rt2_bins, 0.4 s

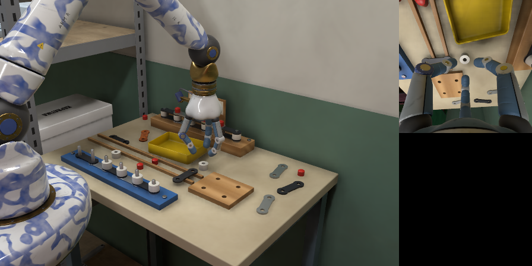R 521 -98 60, 1 0 -100, 81 -59 1, 37, tips 0 -27 146, 23 13 146, -23 13 146. Base. Camera -257 -718 536, 71 58 -40, 63 -77 0

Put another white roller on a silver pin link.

0 128 128 121 128 129 128 188 128 128 128 128 128 128 128 128 128 128 128 128
